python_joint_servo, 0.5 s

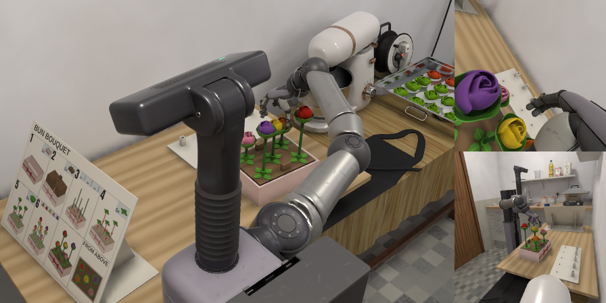R joints 113 82 77 56 -71 -70 -38, 469 -563 332, -1 0 -100, 99 15 -1, 66, tips 13 0 104, 20 78 106, 5 78 105, -9 34 55. Torso joints 703. Base. Camera -409 389 1167, 60 -53 -59, -65 -76 2
arm.servo_j([1.966, 1.439, 1.341, 0.979, -1.239, -1.215, -0.661])
arm.gripper.move(0.066)
arm.move_thumb(0.013, 0.000, 0.104)
arm.move_index(0.020, 0.078, 0.106)
arm.move_middle(0.005, 0.078, 0.105)
arm.move_ring(-0.009, 0.034, 0.055)
torso.move(0.703)
base.move(0.000, 0.000, 0.000)

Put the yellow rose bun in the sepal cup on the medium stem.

arm.servo_j([1.935, 1.415, 1.462, 0.947, -1.296, -1.290, -0.646])
arm.move_thumb(0.013, 0.000, 0.105)
arm.move_middle(0.005, 0.079, 0.105)
torso.move(0.701)
